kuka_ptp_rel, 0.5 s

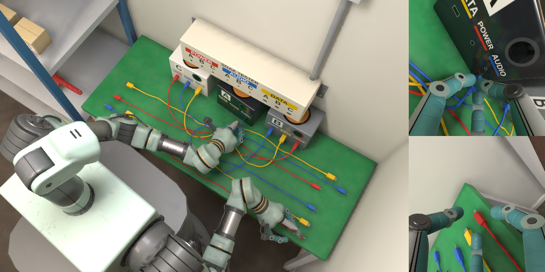R joints 0 9 -15 97 -3 -125 -44, 364 -385 44, 9 -81 -58, -6 57 -82, 44, tips 0 -30 147, 26 15 147, -26 15 147. L joints 32 5 -77 78 -1 -87 -66, 549 -19 55, 85 6 -53, 53 4 85, 5, tips 0 6 145, 12 -3 148, -11 -4 147. Torso joints 486. Base. Camera 60 -323 1372, 27 26 -93, 63 -77 -3

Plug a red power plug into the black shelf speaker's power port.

R: GRIP(44.9)
L: PTP_REL {A1 1.03, A2 1.12, A3 -1.57, A4 -0.45, A5 -1.06, A6 2.64, A7 -0.41}
L: GRIP(0.0)
